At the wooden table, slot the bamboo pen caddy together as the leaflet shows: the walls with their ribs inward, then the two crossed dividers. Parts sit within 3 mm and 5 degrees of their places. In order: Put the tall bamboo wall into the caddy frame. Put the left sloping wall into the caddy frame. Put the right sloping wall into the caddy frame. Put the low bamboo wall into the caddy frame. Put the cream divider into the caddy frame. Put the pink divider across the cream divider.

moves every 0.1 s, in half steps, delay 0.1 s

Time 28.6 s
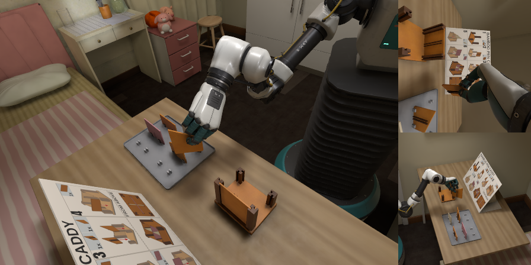C545 R486598345439579495502496400001t515537625i524551626m506554625r490541562l478540556e547613416

R592486444496460499500
R592488444496458499500
R590492444497458497500
R588494443499460498500
R587498445498460499500
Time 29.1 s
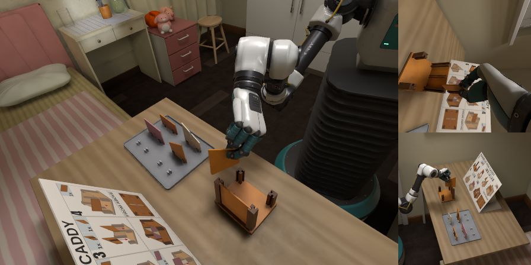C545 R509596329446580472537493407001t515537625i524551626m506554625r490541562l478540556e554615407

R583502448496462499500
R572510455497468497500
R557518464499474498500
R534520480
R515518492500494500500
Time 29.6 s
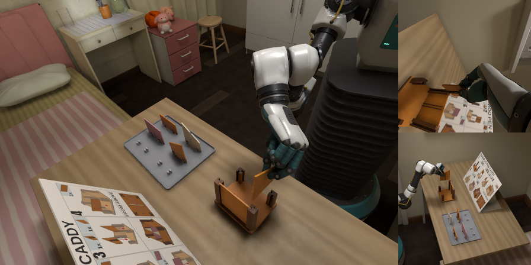C545 R527599317457579457561491421001t515537625i524551626m506554625r490541562l478540556e564617398

R504510499
hold
hold
hold
R506498502496500499500
R505502504494500500500
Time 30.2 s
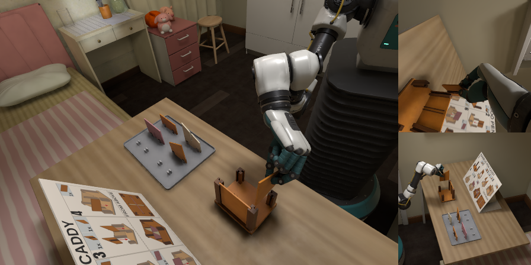C545 R528601316457579457562491422001t515537625i524551626m506554625r490541562l478540556e565618399

R503508503
R501510502
R502514501
R504514501
R504508501
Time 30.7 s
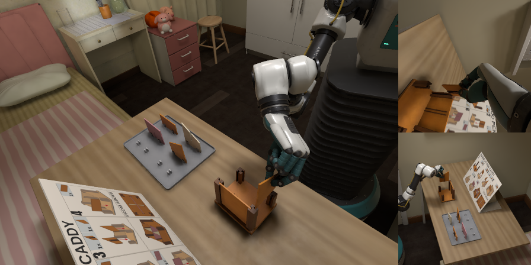C545 R528605317457578455562489422001t515537625i524551626m506554625r490541562l478540556e566621401

R502500501
hold
hold
hold
R502518501
R500536500502498501500
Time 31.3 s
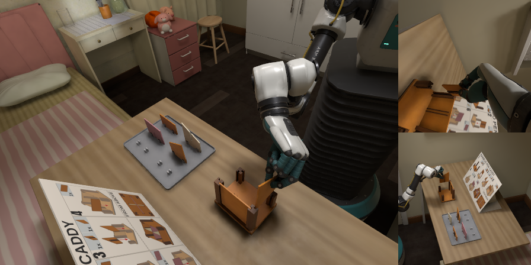C545 R528606316457578455562489422001t515537625i524551626m506554625r490541562l478540556e566622402

R500540500
R501526498
R502518499
R502512501
R502512501
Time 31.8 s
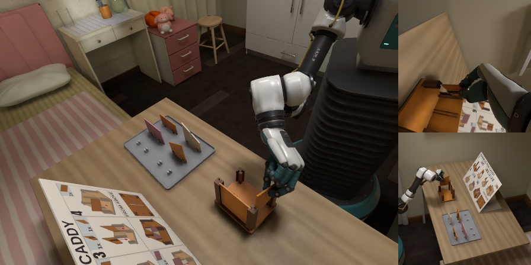C545 R528615316458579455563490423001t515537625i524551626m506554625r490541562l478540556e568625405

R502514501
R504508501
hold
hold
hold
R502520501500502500500
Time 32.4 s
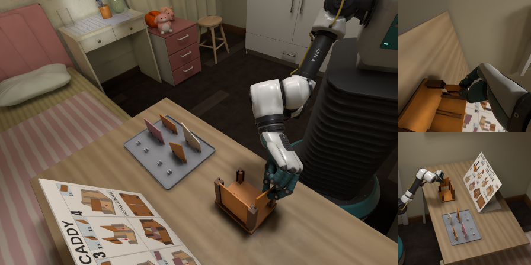C545 R528617316458579455563490423001t515537625i524551626m506554625r490541562l478540556e569626406

R502542501
R504550501
R504540501
R504528501
R502518501
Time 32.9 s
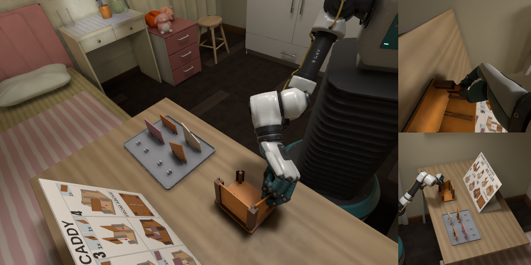C545 R528626316457579455562490422001t515537625i524551626m506554625r490541562l478540556e571629409

R502504501
hold
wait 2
Rt501503500i500499500m500499500
R502494501t501500500i500501500m500500501
R502486501t500498500i500502500m500502500
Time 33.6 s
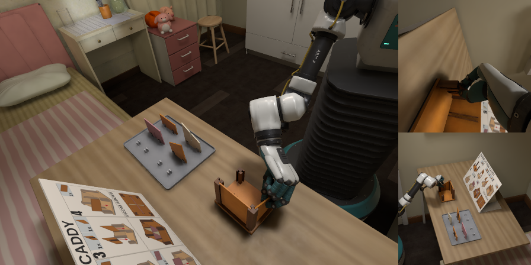C545 R528629316457579455562490422001t514537625i524551626m506554625r490541562l478540556e572630410

R502474501t500496499i500505500m500505499
R499448502499502498500t500490499i500515499m500511499r500500501l500500501
R494428507500504494500t500488499i501521498m500512500r500500502l500500502
R481432518500510485500t501493500i500516498r500499503l501499503
R467448528500518475500i500507499r500500502
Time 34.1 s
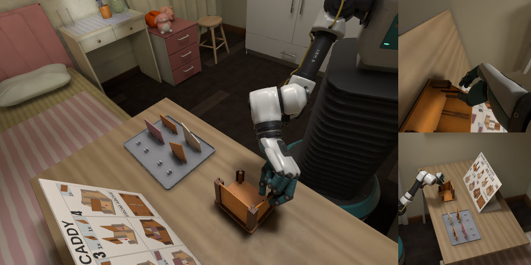C545 R527620317458580456561488422020t514527624i523562626m506564625r490541563l478540557e569627408

R460466535500522469500i500500501r500500502l500500501
R457474536498522468500t500501500i500498501l500500501
R458480534498522468500
R458482534498522468500
R458486534499522466500
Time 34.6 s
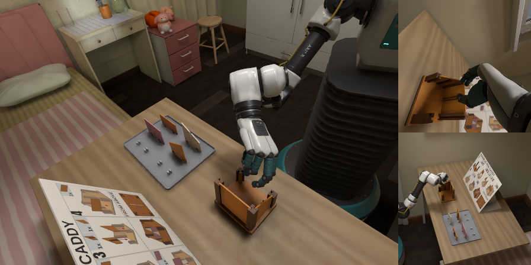C545 R517612325472588462541475412027t515525624i523568626m506568625r490541565l479539559e554621417

R458488534500522469500
R457488536500522469500
R460488535498522468500
R457492536498522468500
R457494536500522469500
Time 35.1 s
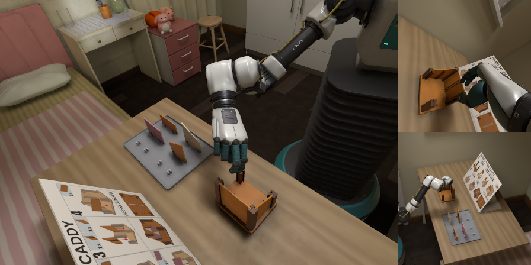C545 R506610334491593465515466407027t515525624i523568626m506568625r490541566l479539560e543614429

R457494536500522469500
R457494536498522468500
R457496536498522468500
R457496536500522469500
R459498537500522469500
